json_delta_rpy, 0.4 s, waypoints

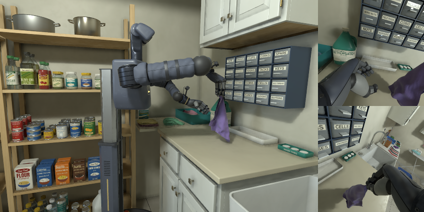R 554 43 1217, 17 13 -98, 61 -79 0, 0, tips 15 43 124, 22 51 126, 4 49 125, -13 47 122, -27 49 110. L 492 201 1081, 57 -53 -62, -74 -67 -11, 32, tips 15 -23 124, 21 -71 125, 4 -70 125, -12 -71 122, -28 -74 109. Base. Camera 288 -1078 1286, -9 99 -13, 100 10 1

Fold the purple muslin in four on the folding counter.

{"right": {"position": {"x": 0.1, "y": 5.7, "z": -0.2}, "rotation": {"roll": 0.0, "pitch": -0.1, "yaw": -12.7}, "thumb": {"thumb_x": 2.0, "thumb_y": 15.4, "thumb_z": -5.9}, "index": {"index_x": -2.2, "index_y": -11.0, "index_z": -4.4}, "middle": {"middle_x": 0.2, "middle_y": -3.6, "middle_z": -1.7}}, "left": {"position": {"x": -8.7, "y": -27.5, "z": -8.2}, "rotation": {"roll": -1.0, "pitch": -5.1, "yaw": 7.5}, "thumb": {"thumb_x": 0.1, "thumb_y": 0.2, "thumb_z": 0.0}, "index": {"index_x": 0.0, "index_y": -0.1, "index_z": 0.0}, "middle": {"middle_x": 0.0, "middle_y": 0.1, "middle_z": 0.0}, "ring": {"ring_x": 0.0, "ring_y": 0.5, "ring_z": 0.0}, "little": {"little_x": 0.0, "little_y": 0.2, "little_z": 0.0}}}
